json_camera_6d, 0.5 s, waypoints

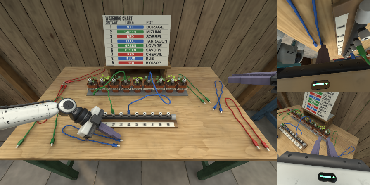R 380 -56 460, -45 -11 89, 84 -39 38, 24. L -104 211 556, 70 59 40, 20 -70 69, 0. Base. Head 0 45. Camera 574, 0 -70 -71
{"right": {"position": [0.380, -0.056, 0.460], "rotation": [-0.304, -0.916, -0.261, 0.842, -0.386, 0.377], "gripper": 0.024}, "left": {"position": [-0.104, 0.211, 0.556], "rotation": [-0.685, 0.406, 0.605, 0.198, -0.695, 0.691], "gripper": 0.000}, "base": [0.000, 0.000, 0.000], "head": [0.001, 0.792]}

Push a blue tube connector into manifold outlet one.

{"right": {"position": [0.380, -0.056, 0.460], "rotation": [-0.304, -0.916, -0.260, 0.842, -0.386, 0.377], "gripper": 0.024}, "left": {"position": [-0.104, 0.218, 0.561], "rotation": [-0.692, 0.401, 0.600, 0.198, -0.694, 0.692], "gripper": 0.022}, "base": [0.000, -0.001, 0.001], "head": [0.001, 0.792]}
